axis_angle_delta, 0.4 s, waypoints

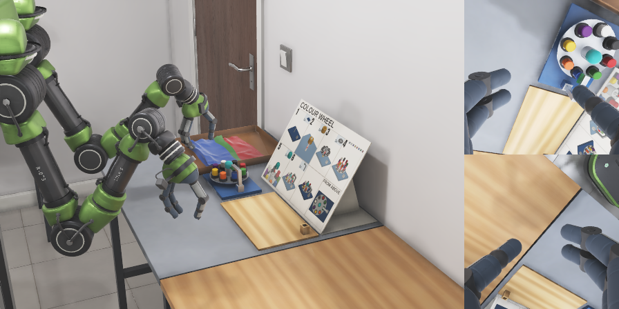R 446 -324 212, 9 1 -100, -77 64 -7, 40, tips 0 -29 145, 12 27 146, -12 28 147. L 571 169 191, 10 1 -99, 90 42 10, 62, tips 0 40 145, 12 -39 146, -12 -39 146. Base. Camera 253 -1704 972, 20 89 -40, 97 -23 -2

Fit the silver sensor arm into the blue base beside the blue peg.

right position: 0.0 0.0 0.0; gripper: 3.9; thumb: 0.0 0.0 0.0; index: 0.0 -0.1 0.0; middle: 0.0 0.0 0.0
left position: -7.5 0.6 -0.3; rotation: -0.01 -0.56 0.83 6.0; gripper: 6.9; thumb: 0.0 0.4 0.0; index: 0.0 -0.3 0.0; middle: 0.0 -0.3 0.0
base: 0.0 0.0 0.0
